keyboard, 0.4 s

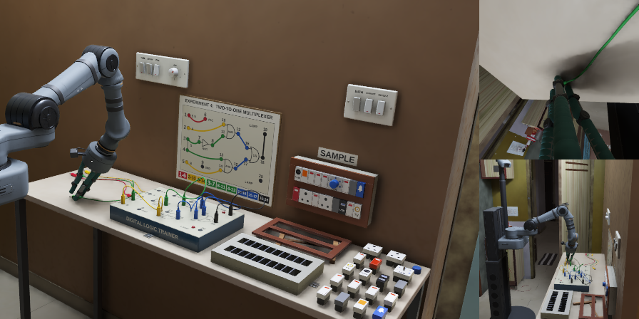R -515 660 1688, -50 86 13, 82 52 -23, 25. Base. Camera 682, 2 28 96, 100 -7 0

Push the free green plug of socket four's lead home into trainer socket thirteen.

> f1 w1 x25
